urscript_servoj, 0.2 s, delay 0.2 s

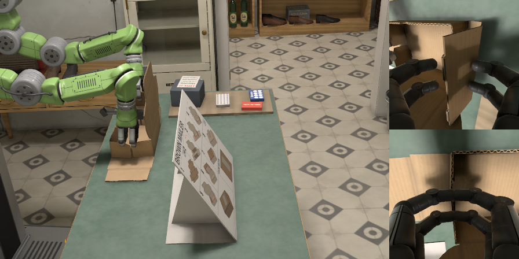R joints -8 14 50 35 50 -129 -40, 569 -112 56, -7 6 -100, -8 99 7, 0, tips 19 -5 128, 18 5 129, -18 5 129, -18 -5 129. L joints 6 -6 63 48 73 -125 -42, 545 128 93, 10 -47 -88, -4 88 -47, 46, tips 18 31 130, 18 -31 131, -18 -31 131, -18 31 130. Torso joints 771. Base. Camera 1050 -1591 949, -15 86 -49, 99 13 -6
servoj([-0.1340, 0.2475, 0.8700, 0.6074, 0.8811, -2.2490, -0.7010]) # right
rq_move(255) # right
set_thumb([0.019, -0.005, 0.128]) # right
set_index([0.018, 0.005, 0.129]) # right
set_middle([-0.018, 0.005, 0.129]) # right
set_ring([-0.018, -0.005, 0.129]) # right
servoj([0.1035, -0.1105, 1.1063, 0.8329, 1.2695, -2.1834, -0.7291]) # left
rq_move(161) # left
set_thumb([0.018, 0.031, 0.130]) # left
set_index([0.018, -0.031, 0.131]) # left
set_middle([-0.018, -0.031, 0.131]) # left
set_ring([-0.018, 0.031, 0.130]) # left
set_torso([0.771])
set_base([0.000, 0.000, 0.0000])

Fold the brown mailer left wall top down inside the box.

servoj([-0.1336, 0.2590, 0.8463, 0.5804, 0.8577, -2.2035, -0.7298]) # right
set_thumb([0.019, 0.008, 0.121]) # right
set_index([0.018, -0.015, 0.115]) # right
set_middle([-0.018, -0.016, 0.114]) # right
set_ring([-0.018, 0.015, 0.115]) # right
servoj([-0.1215, -0.0539, 1.0994, 0.8498, 1.0278, -2.2086, -0.5295]) # left
rq_move(165) # left
set_thumb([0.019, 0.030, 0.131]) # left
set_index([0.018, -0.032, 0.131]) # left
set_middle([-0.018, -0.031, 0.130]) # left
set_torso([0.769])
set_base([0.000, 0.000, -0.0001])
